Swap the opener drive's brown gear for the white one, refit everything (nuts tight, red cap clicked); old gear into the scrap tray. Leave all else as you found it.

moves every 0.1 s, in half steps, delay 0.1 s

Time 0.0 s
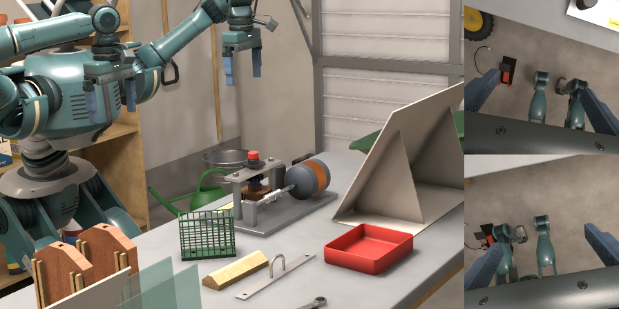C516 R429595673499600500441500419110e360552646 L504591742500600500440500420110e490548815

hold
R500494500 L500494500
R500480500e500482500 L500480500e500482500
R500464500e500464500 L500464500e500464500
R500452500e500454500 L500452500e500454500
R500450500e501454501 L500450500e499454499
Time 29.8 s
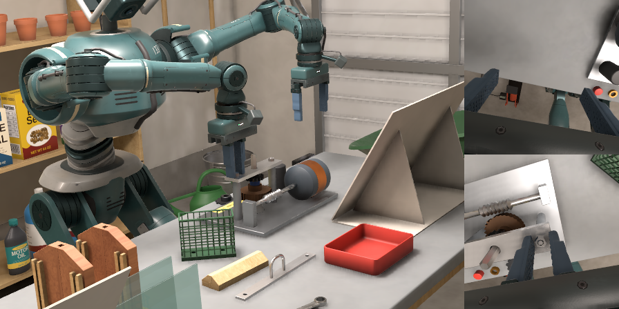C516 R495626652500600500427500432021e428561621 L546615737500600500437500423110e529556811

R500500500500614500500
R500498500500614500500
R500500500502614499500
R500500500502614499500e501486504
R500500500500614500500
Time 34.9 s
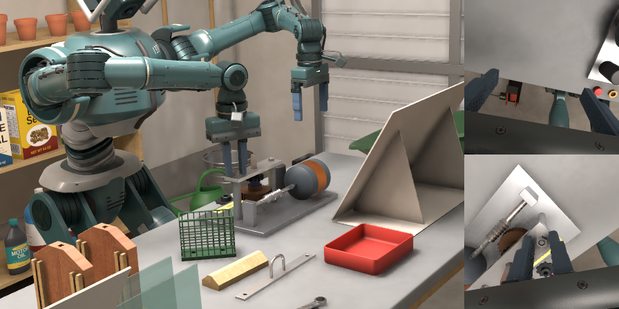C516 R495626652500600500403500477021e428559622 L546615737500600500437500423110e529556811

R498500501502614499500
R500500500502614499500e495482504
R500500500501614502500
R500498500501614502500
R500500500500614500500
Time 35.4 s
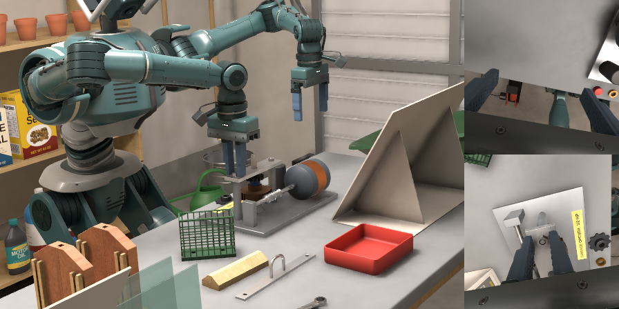C516 R495626652500600500431499572021e428556623 L546615737500600500437500423110e529556811

R500500500500614500500e501480507
R501500502502614499500
R500500500500614500500
R500500500501614502500e502478512
R500500500501614502500
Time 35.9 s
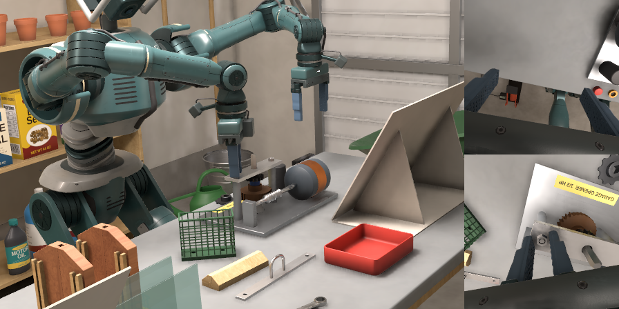C516 R495626652500600500527500596021e428551625 L546615737500600500437500423110e529556811

R500498500500614500500
R500500500500614500500
R500500500500606500479
R500500500500570500500
R500500500500530500500
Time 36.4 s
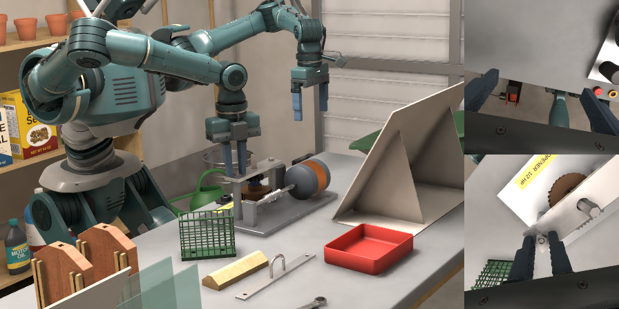C516 R495626652500600500595500530015e429546628 L546615737500600500437500423110e529556811

hold
hold
hold
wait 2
R500500500500454500500
R500500500500406500500e498514491
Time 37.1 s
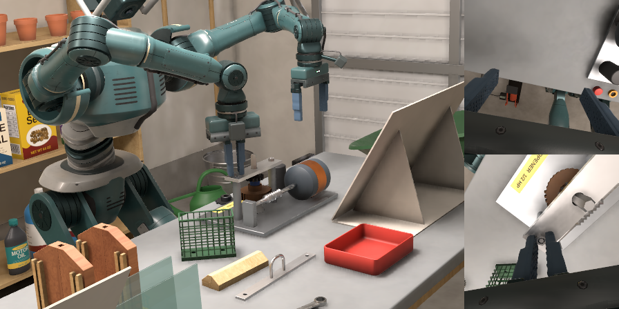C516 R495626652500600500597500524012e429545628 L546615737500600500437500423110e529556811

R500500500500386500500
R500500500500386500500
R500500500500386500500
R499500498499386498500
R499500498499386498500e495516491
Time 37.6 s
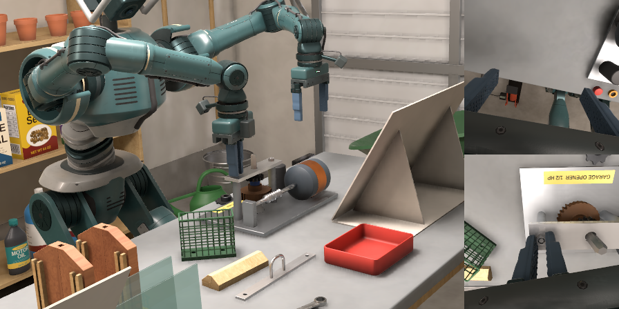C516 R496626652500600500536500593012e429550625 L546615737500600500437500423110e529556811

R499500498500384500500
R499500498500384500500
R499500498499386498500
R497500497499386498500e498512494
R499500496497386500500
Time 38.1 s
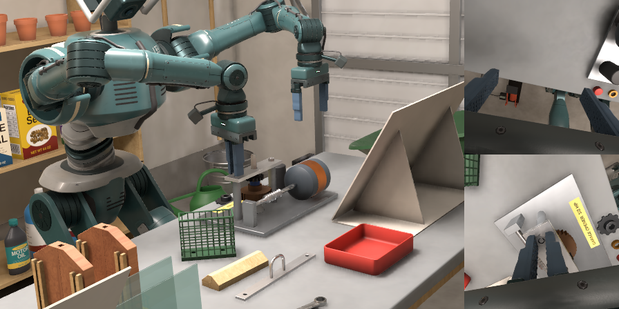C516 R496626652500600501437500578012e428556623 L546615737500600500437500423110e529556811

R499500496497386500500
R499500496497386500500
R499500496497384500500
R499500496499386498500e500508497
R501500494499386498500
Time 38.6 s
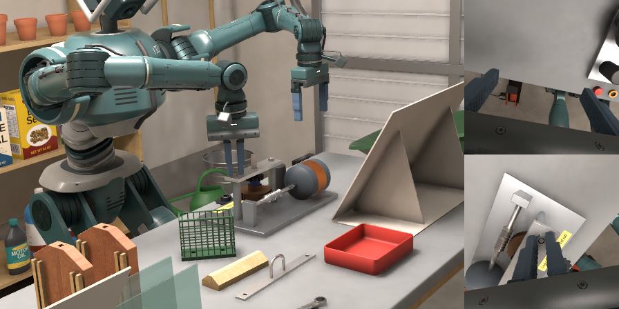C516 R495626652500600500401500485012e428560622 L546615737500600500437500423110e529556811

R501500494497386500500
R502500496497386500500
R502500496499394498510
R502500496499432498509
R500500497499484498500
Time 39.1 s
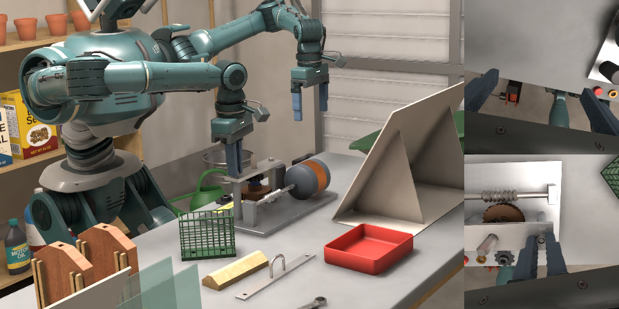C516 R495626652500600501461501408014e428563621 L546615737500600500437500423110e529556811

R501500502500544500500e500488503
R501500502500590500500
R500500500501610502500
R500500500501614502500
R500500500500614500500e501484504
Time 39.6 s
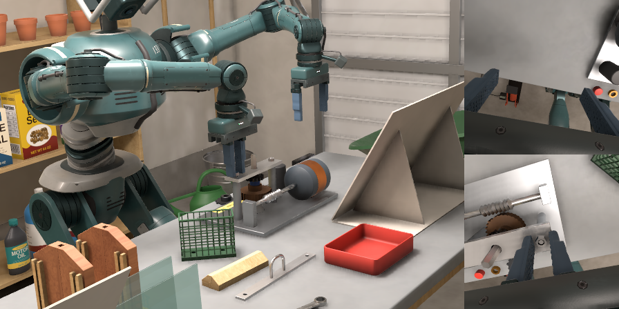C516 R495626652500600500427500432021e428561621 L546615737500600500437500423110e529556811

R501500502500614500500
R500500500501614502500
R500500500503614500500e499482506
R500498500500614500500
R500498500500614500500
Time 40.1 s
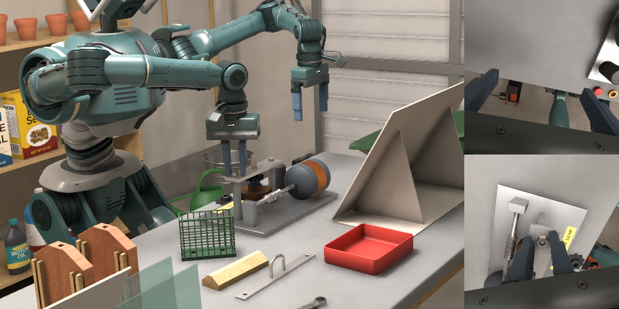C516 R496626652500600501404500528021e428557622 L546615737500600500437500423110e529556811

R500500500500614500500
R500500500500614500500
R498500501500614500500
R498500501502614499500e502480509
R500500500503614500500
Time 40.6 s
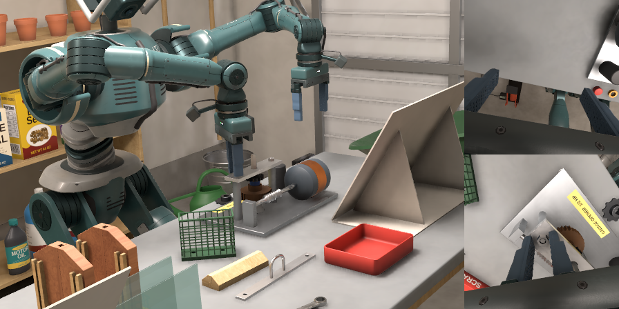C516 R495626652500600500476500597021e428553624 L546615737500600500437500423110e529556811

R502500499501614502500
R500500500500614500500
R500500500500614500500e503474513
R500500500500614500500
R500500500500606500479
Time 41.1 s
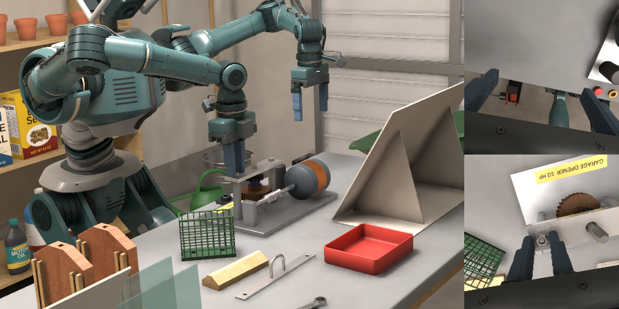C516 R495626652500600500571500570021e429548626 L546615737500600500437500423110e529556811

R500500500500570500500
R500500500501530502500
R500500500
R500500500500500500500
hold
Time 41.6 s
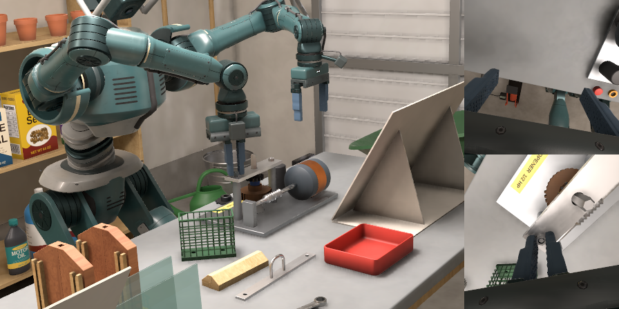C516 R495626652500600500597500524012e429545628 L546615737500600500437500423110e529556811

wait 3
R500500500500452500500
R500500500500406500500
R500500500500388500500
R500500500499386498500e495516491
R500500500499386498500
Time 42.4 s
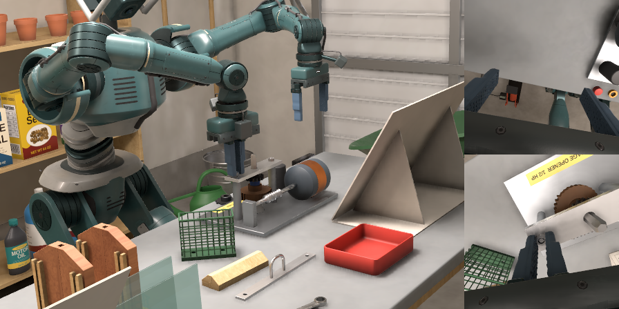C516 R496626652499600500571500570012e429549626 L546615737500600500437500423110e529556811

R499500498500386500500
R499500498500384500500
R499500498500384500500
R499500498500386500500e497514493
R497500497499386498500
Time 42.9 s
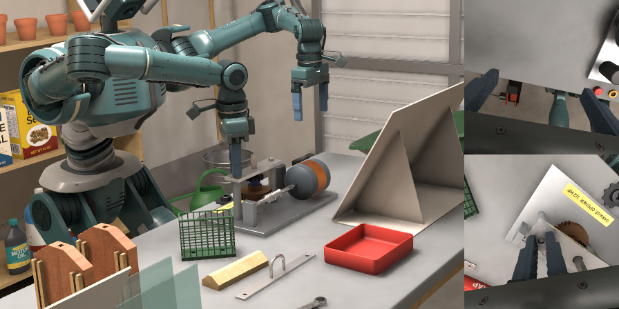C516 R496626652500600500474500597012e428554624 L546615737500600500437500423110e529556811

R497500497499386498500
R499500496497386500500
R499500496497386500500e500508497
R499500496497384500500
R499500496497384500500
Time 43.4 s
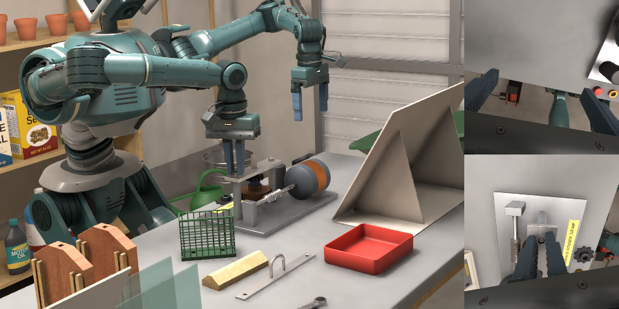C516 R495626652500600501404500527012e428558622 L546615737500600500437500423110e529556811

R499500496497386500500
R501500494497386500500
R501500494499386498500
R502500496499386498500e502508499
R502500496497394500510
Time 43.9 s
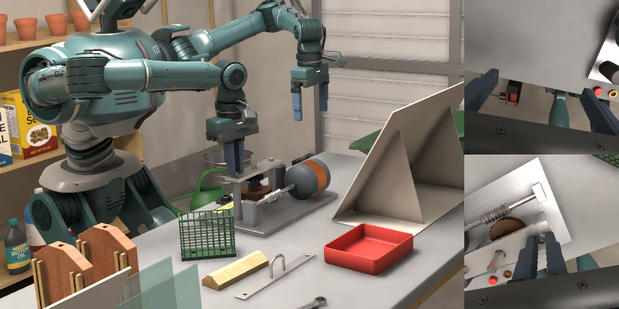C516 R495626652500600501429501430012e427562621 L546615738500600500437500423110e529556811

R502500496497434500509
R502500499500484500500
R500500500500544500500
R500500500500590500500
R500500503500610500500e501484504
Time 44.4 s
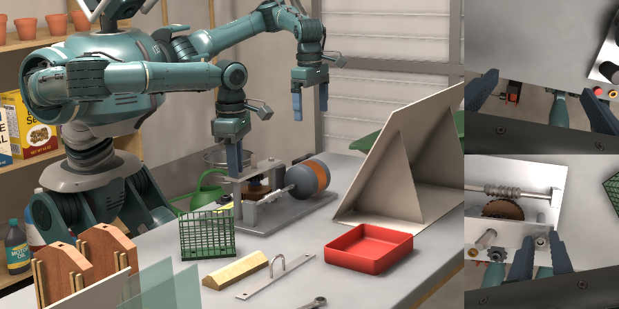C516 R495625652500600500459500409021e428562621 L546615737500600500437500423110e529556811

R500500503500614500500
R500498500500614500500
R500500500503614500500
R500500500503614500500e498484504
R500500500500614500500
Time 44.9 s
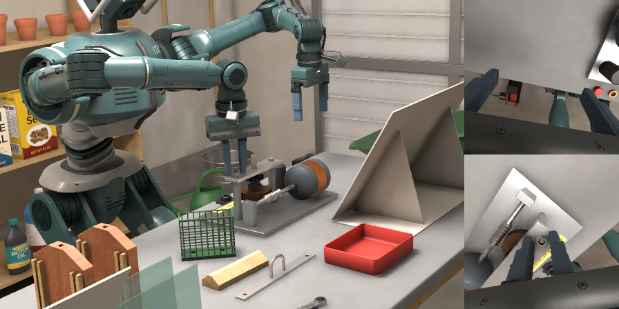C516 R495625652500600500401500487021e428559622 L546615737500600500437500423110e529556811

R500498500500614500500
R500500500500614500500
R500500500500614500500e499482506
R500500500500614500500
R500500500502614499500
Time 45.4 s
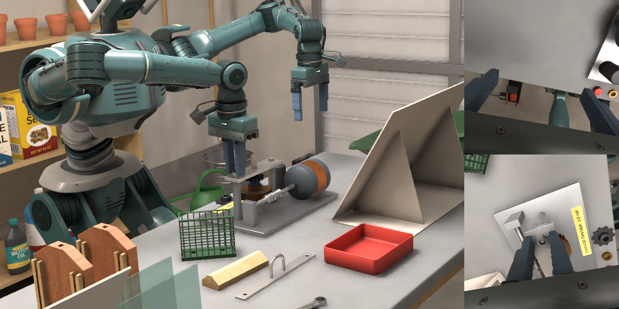C516 R495626652500600500439500579021e428555623 L546615737500600500437500423110e529556811

R500502500503614500500e501482507
R500500500501614502500
R500498500500614500500
R500500500500614500500
R500500500500614500500
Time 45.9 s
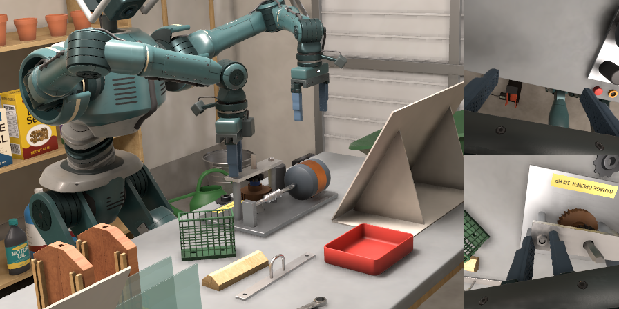C516 R495625652500600500537500593021e428550625 L546615737500600500437500423110e529556811

R501500502501612502500e504474515
R500500500500606500479
R500500500500570500500
R500500500500530500500
hold
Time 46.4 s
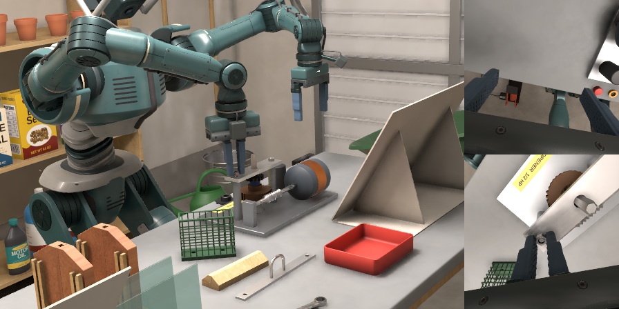C516 R495625652500600500596500527014e429545628 L546615737500600500437500423110e529556811

hold
R500500500500452500500
R500500500500406500500
R500500500500386500500
R500500500500386500500
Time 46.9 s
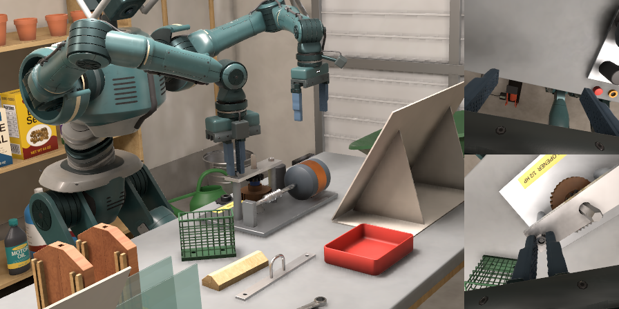C516 R495625652500600500584500554013e429547627 L546615737500600500437500423110e529556811

R500500500500386500500e498518491
R499500498499386498500
R499500498499384498500
R499500498500384500500
R499500498500386500500
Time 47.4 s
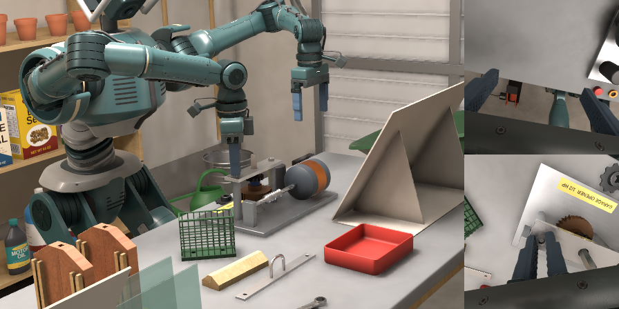C516 R495625652500600500495500600012e428553624 L546615737500600500437500423110e529556811

R500500497499386498500e499512496
R500500497497386500500
R500500497497386500500
R500500497500386500500
R500500497500384500500
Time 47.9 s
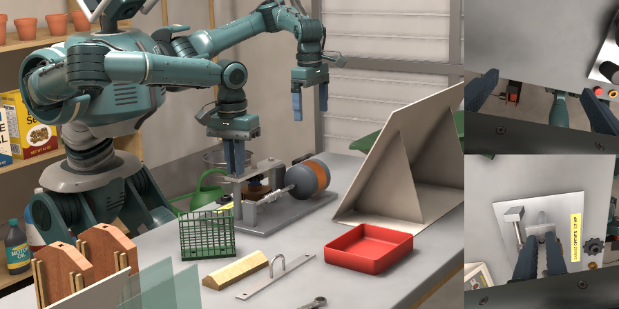C516 R495625652500600500411500546012e428557622 L546615737500600500437500423110e529556811

R500500497499384498500e500508497
R500500497499386498500
R500500497499386498500
R500500497499386498500
R500500497499384498500
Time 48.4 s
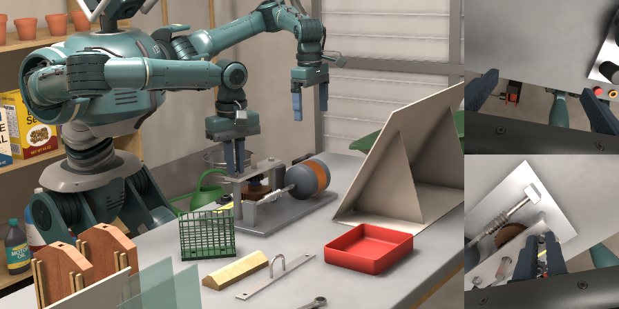C516 R495625652500600501416500446012e428561621 L546615737500600500437500423110e529556811

R500500497499392498510e499504498
R500500497499434498509
R500500497499486498500
R500500500500544500500
R501500502501588502500
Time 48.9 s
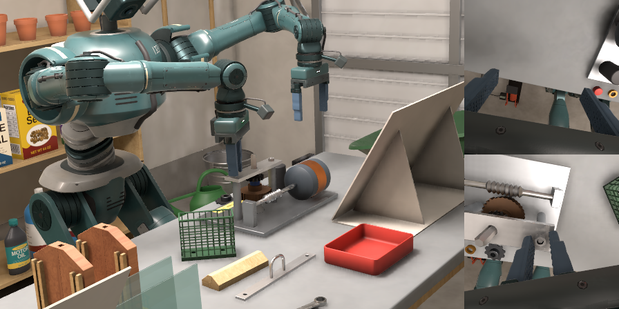C516 R495625652500600501470501405021e427562621 L546615737500600500437500423110e529556811

R501500502501610502500
R500500500500614500500
R500498500500614500500e502482506
R500500500501614502500
R501500502501614502500
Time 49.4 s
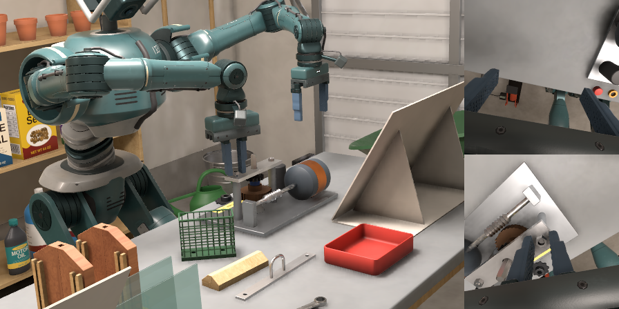C516 R495625652500600500406500467021e428560621 L546615737500600500437500423110e529556811

R500500500500614500500
R500500500500614500500e498482504
R500500500502614499500
R500500500500614500500
R498500501501614502500
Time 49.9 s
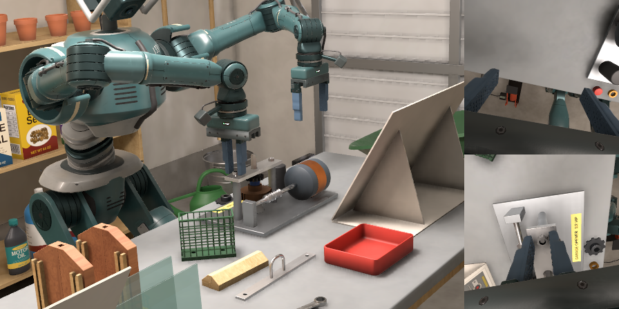C516 R496625652500600500424500565021e428556623 L546615737500600500437500423110e529556811

R500500500500614500500e502480509
R500500500500614500500
R501500502502614499500
R500498500502614499500
R500500500501614502500e502476512
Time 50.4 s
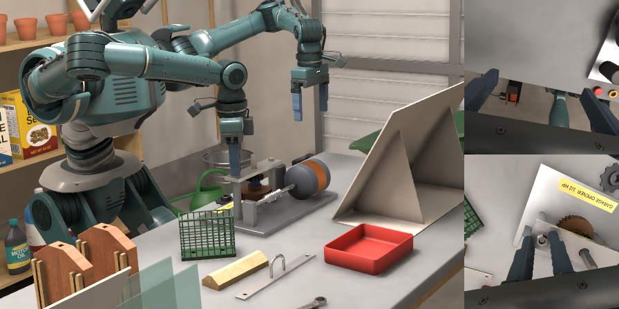C516 R495625652500600500517500599021e428552624 L546615737500600500437500423110e529556811

R500500500501614502500
R500500500500614500500
R500500500500606500479
R500500500500570500500
R500500500500522500500
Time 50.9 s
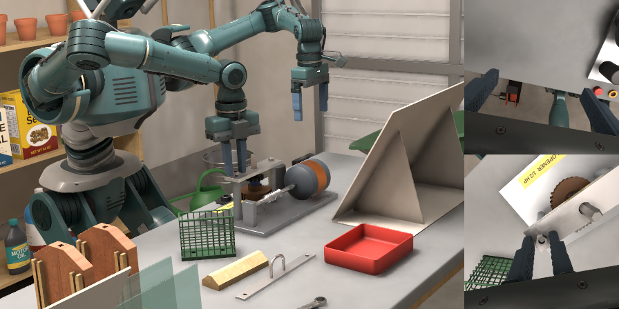C516 R495625652500600500593500537019e429546627 L546615737500600500437500423110e529556811

R500500500500464500500
R500500500500418500500
R500498500500396500500e498516491
R500498500500392500500
R500498500500394500500
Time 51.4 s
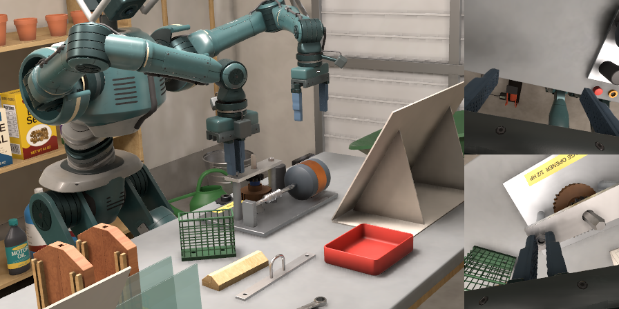C516 R496625652500600500574500568012e428548626 L546615737500600500437500423110e529556811

R499498498499394498500
R499498498499394498500
R499498498499392498500
R499498498498392501500e499510496
R499498498498394501500
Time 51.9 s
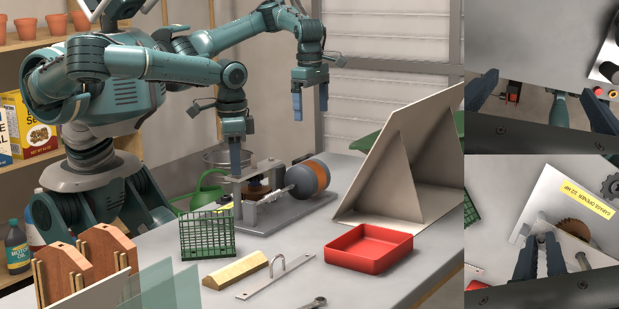C516 R496625652500600501485499599012e428554623 L546615737500600500437500423110e529556811

R499496498497394500500
R499496496499394498500
R499496496499392498500
R499496496499392498500e500508497
R499496496497394500500
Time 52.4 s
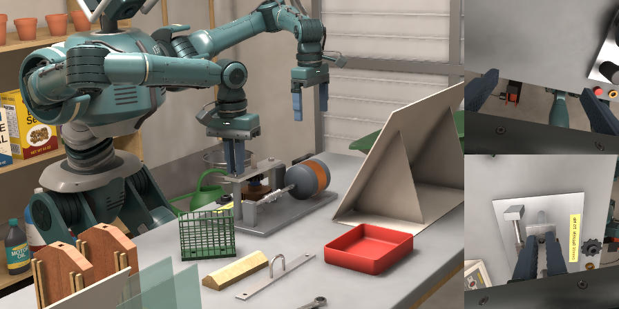C516 R495625652500600501410500543012e428558622 L546615737500600500437500423110e529556811

R499496496497394500500
R499496496499394498500
R499496496499394498500
R502496496497394500500
R502496496497392500500e500502500
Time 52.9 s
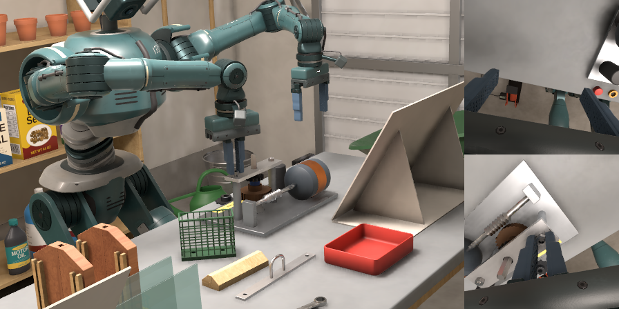C516 R495625652500600501414501450012e427561621 L546615737500600500437500423110e529556811

R502494496499392498500
R502494496499400498500
R500498497499438498500
R500502500500476500500
hold
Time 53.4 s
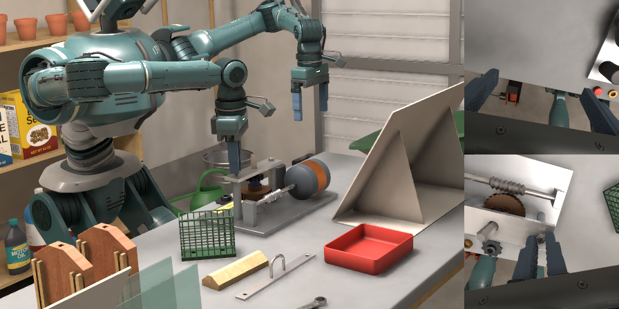C516 R495624652500600501481501402012e427563620 L546615737500600500437500423110e529556811

hold
hold
hold
R500502503
hold
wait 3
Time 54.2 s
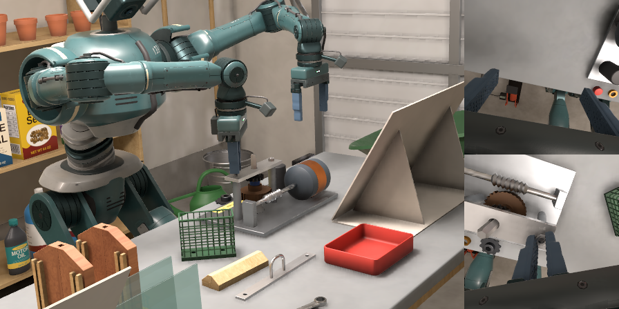C516 R495624652500600501483501401012e428563621 L546615737500600500437500423110e529556811

R498486501
R497476505
R490480516499504498500
R484498531500508500500
R476520547500514500500
R468538562500516500500
